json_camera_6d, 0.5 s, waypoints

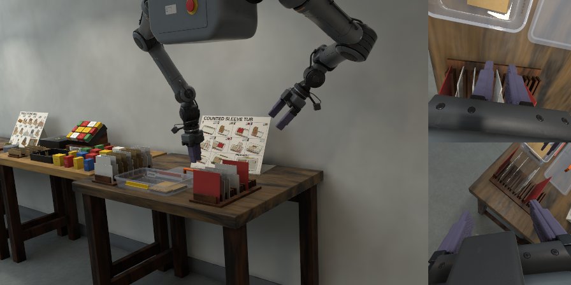R 233 -86 1716, -61 73 30, -16 -48 86, 94. L -81 72 2010, 13 96 26, 62 -28 73, 22. Base. Camera 1398, -6 -98 -19
{"right": {"position": [0.233, -0.086, 1.716], "rotation": [-0.774, -0.481, -0.412, -0.159, -0.483, 0.861], "gripper": 0.094}, "left": {"position": [-0.081, 0.072, 2.010], "rotation": [-0.770, -0.069, 0.634, 0.625, -0.278, 0.729], "gripper": 0.022}, "base": [0.000, 0.000, 0.000]}

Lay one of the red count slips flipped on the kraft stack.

{"right": {"position": [0.233, -0.086, 1.716], "rotation": [-0.774, -0.481, -0.412, -0.159, -0.483, 0.861], "gripper": 0.094}, "left": {"position": [0.093, 0.043, 1.992], "rotation": [-0.779, -0.072, 0.623, 0.627, -0.088, 0.774], "gripper": 0.022}, "base": [0.000, 0.000, 0.000]}
